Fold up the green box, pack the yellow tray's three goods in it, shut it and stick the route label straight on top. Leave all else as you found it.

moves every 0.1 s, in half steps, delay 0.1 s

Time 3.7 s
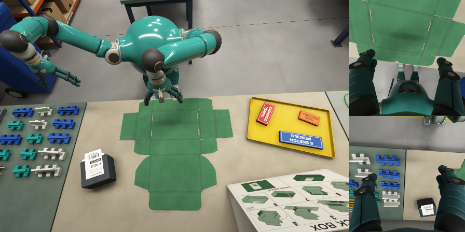C563 R354645366501600499599499511126t500425646i512574647m488574647e335616432 L472653344499600500401499489126t500575645i512426647m488426647e523622391

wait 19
R500496500 L500496500
R499486502e507480507 L499484502e501498496
R501472503e511462512 L499472502e499490494
R501462503e513450513 L501460503e497478498
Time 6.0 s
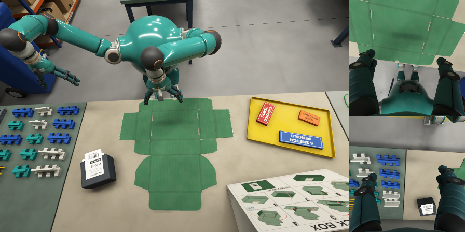C563 R354642366501600499599499510126t500425646i512574647m488574647e336615433 L472650344499600500401499489126t500575645i512426647m488426647e523621391

R499454502e515446510 L501452503498500499500e493472500
R500448500498500499500e518444510 L500448500e489466502
R500452500e514448507 L498454499e489466502
R500458500e511452505 L500460500e492468502
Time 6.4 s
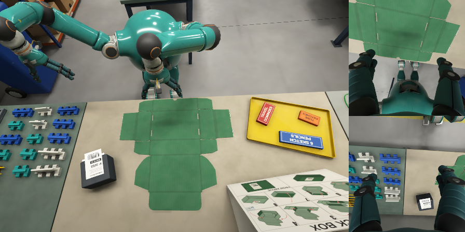C563 R354632367501600499599499511126t500425646i512574647m488574647e339603435 L472640344500600499401499489126t500575645i512426647m488426647e521615391

R501462498e509454504 L500460500e493468503
R500460500e509454504 L501460498e493466503
R500458500e509454504 L500458500e492464504
R500458500e509454504 L500458500e492464504
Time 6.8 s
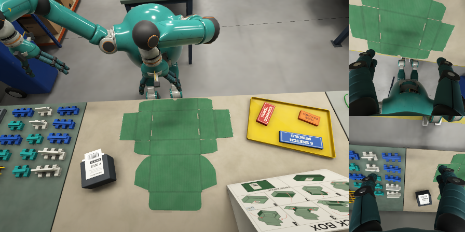C563 R354623367501600499599499511126t500425646i512574647m488574647e342593436 L472631344499600499401499489126t500575645i512426647m488426647e519608391

R500458500e508454503 L500458500e493464503
R500458500e509452504 L500456500e494460506
R500458500e509452504 L500458500e493458507
R500460500e506454502 L500460500e494460506
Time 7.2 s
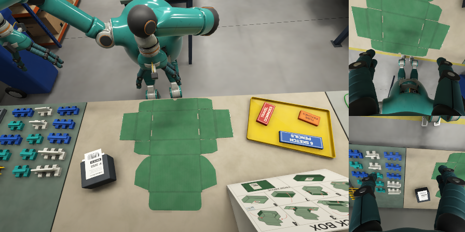C563 R354613367501600499599499511126t500425646i512574647m488574647e344583437 L472621344500600499401499489126t500575645i512426647m488426647e518600392

R501460498e503456502 L498460499e494460506
R501462498e502456501 L499464497e496460507
R499472497e499458502 L501472498e498464506
R499484497502500501500e500468500 L501486498502500501500e501476503
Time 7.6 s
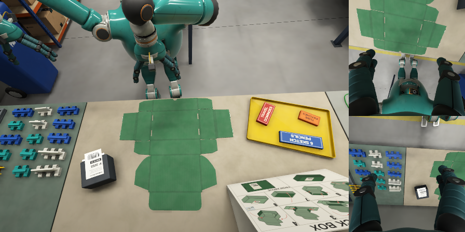C563 R354605367501600498599499511126t500425646i512574647m488574647e345573437 L472613344500600499401500489126t500575645i512426647m488426647e516591394

R499496497 L499498497
R501502498
hold
hold
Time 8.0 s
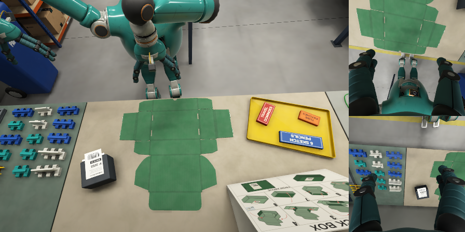C563 R354604366500600500599500511126t500425646i512574647m488574647e345569437 L472613343499600500401499489126t500575645i512426647m488426647e516588394

hold
R500498500
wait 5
Rt500505500i500495500m500495500 L500500500t500495500i500505500m500505500
Rt500512500i500488500m500488500 Lt500488500i500512500m500512500
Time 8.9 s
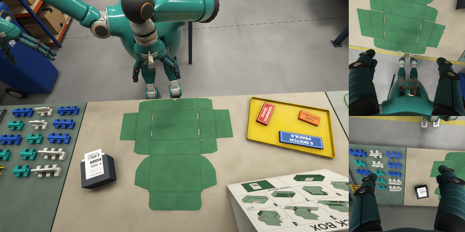C563 R354604366500600499599500511126t500425646i512573647m488573647e345569437 L472612344499600500401499489126t500575645i512426647m488426647e516588394

Ri500489500m500489500 Lt500488500i500512500m500512500
Rt500510499i500490499m500490499 Lt500490500i500511500m500511500
Rt500507499i500490499m500490499 Lt500493500i500511500m500511500
Rt500506500i500489500m500489500 Lt500495500i500511500m500511500
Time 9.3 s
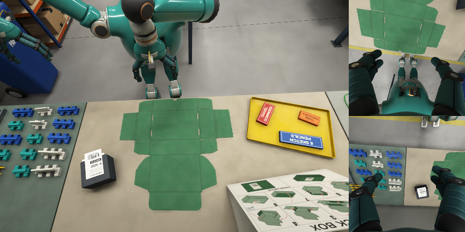C563 R354604366500600499599500511103t500439646i512559647m488559647e345569437 L472612344499600500401499489103t500561646i512441647m488441647e516588394

Rt500506500i500488500m500488500 Lt500495500i500511500m500511500
Rt500506500i500487497m500487497 Lt500494499i500511498m500511498
Rt500508500i500488493m500488493 Lt500492500i500511494m500511494
Rt500508500i500487486m500487486 Lt500492499i500512488m500512488
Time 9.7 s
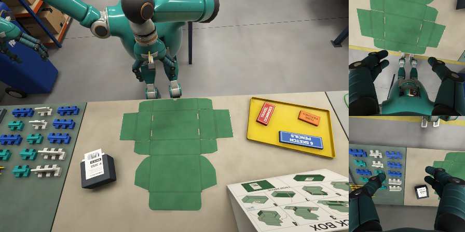C563 R354604366500600499599500511080t500446645i512544645m488544645e345569437 L472612344499600500401499489082t500554646i512455646m488455646e516588394

Rt500509498i500488487m500488487 Lt500491498i500512486m500512486
Rt500509494i500496493m500496493 Lt500491495i500506492m500506492
Rt500509491i500497496m500497496 Lt500491492i500503495m500503495
Rt500511488 Lt500490488i500502498m500502498
